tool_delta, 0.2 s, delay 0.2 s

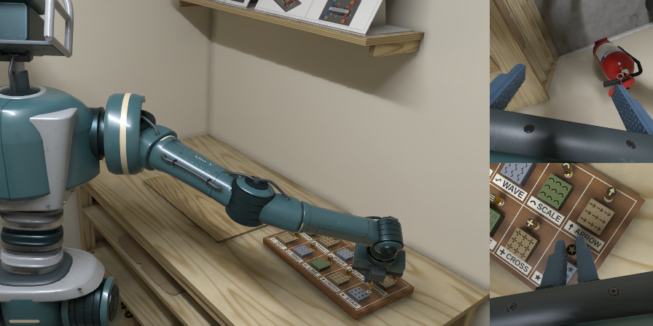R 348 743 1023, 10 87 49, 98 0 -19, 13. L -622 316 1311, 0 100 0, -100 0 -7, 110. Base. Camera 1688, 2 41 91, 100 -5 0

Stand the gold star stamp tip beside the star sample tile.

R497498501500500500495 L500500500 B500500500
